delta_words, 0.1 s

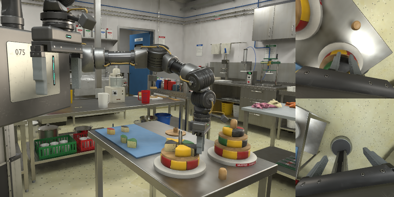R -192 57 523, 0 100 0, -29 0 -96, 110. L 219 346 913, 0 100 0, -44 0 -90, 26. Base. Camera 439, 0 15 99, 100 -2 0

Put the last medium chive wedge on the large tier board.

R away 1 L left 9 away 5 tipaway 0 B500500500
